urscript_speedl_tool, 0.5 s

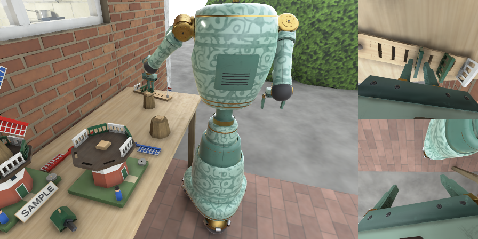R 585 595 1145, 0 100 -1, -100 0 6, 110. L -227 606 1490, 0 100 1, -85 0 53, 28. Base. Camera 1402, 0 51 86, 100 1 0

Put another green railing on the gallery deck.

speedl(in_tool([0.000, 0.000, 0.000, 0.00, 0.00, 0.00]), a=5) # right
rq_move(0) # right
speedl(in_tool([0.001, -0.001, 0.004, 0.00, 0.00, 0.00]), a=5) # left
rq_move(255) # left
set_base([0.000, 0.000, 0.000])
